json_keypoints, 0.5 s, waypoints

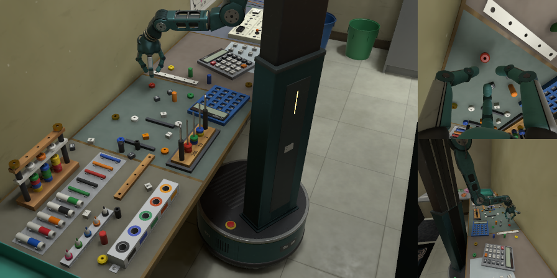R 367 284 87, -1 -1 -100, -87 -50 1, 37, tips 0 -27 152, 23 13 152, -23 13 152. Base. Camera -1043 999 1008, 63 -45 -63, -58 -82 0
{"arm": {"points": [368.0, 284.3, 207.3, 391.7, 297.7, 87.0, 342.6, 269.4, 87.5], "thumb": [0.0, -26.6, 152.0], "index": [23.3, 13.4, 152.2], "middle": [-23.0, 13.3, 152.1]}, "base": [0.0, 0.0, 0.000]}

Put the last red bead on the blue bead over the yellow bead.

{"arm": {"points": [381.9, 283.8, 191.3, 406.5, 297.4, 71.3, 357.5, 269.1, 71.3], "thumb": [0.0, -26.7, 152.0], "index": [23.5, 13.3, 152.2], "middle": [-23.6, 13.7, 152.1]}}
